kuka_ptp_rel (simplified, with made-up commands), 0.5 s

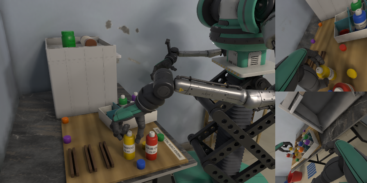R joints -34 17 19 127 90 -61 22, 305 -161 834, -4 98 -20, 93 -3 -37, 96, tips 15 -12 123, 21 106 124, 4 106 125, -13 107 122, -28 104 102. L joints 13 44 -3 98 59 -65 -25, 507 334 782, 0 0 -100, -86 50 1, 39, tips 15 -20 124, 24 -74 125, 6 -74 125, -10 -41 66, -21 -39 59. Torso joints 236. Base. Camera 528 879 1146, -8 -93 -37, -100 8 1

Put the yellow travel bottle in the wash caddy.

L: PTP_REL {A1 0.02, A2 -0.04, A3 -0.04, A4 -0.08, A5 -0.02, A6 0.06, A7 -0.05}
L: GRIP(14.2)
L: SET_thumb({thumb_x 2.2, thumb_y -17.9, thumb_z -5.8})
L: SET_index({index_x -1.6, index_y 6.6, index_z -1.8})
L: SET_middle({middle_x -1.0, middle_y 7.3, middle_z -2.9})
L: SET_ring({ring_x 0.0, ring_y 0.0, ring_z -2.8})
L: SET_little({little_x 1.0, little_y -0.1, little_z -3.1})
